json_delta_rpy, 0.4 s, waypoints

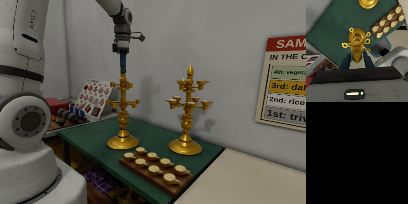R 502 138 360, 0 0 -100, -62 -78 0, 38. Camera -26 -438 369, 78 59 -20, 61 -79 3

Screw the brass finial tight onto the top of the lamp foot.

{"arm": {"position": {"x": 0.3, "y": -0.6, "z": -0.4}, "rotation": {"roll": 0.0, "pitch": -0.1, "yaw": 52.9}}}
